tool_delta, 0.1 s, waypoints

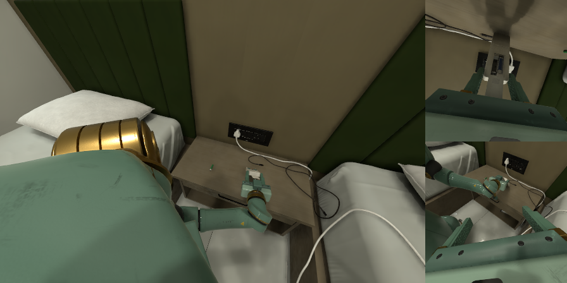R 255 392 -48, -23 52 83, 88 -26 41, 110. L 192 568 364, 20 26 94, -98 0 21, 52. Camera 680, 0 69 72, 100 0 0

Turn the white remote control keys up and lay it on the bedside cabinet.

R500500500 L535499482500534500495
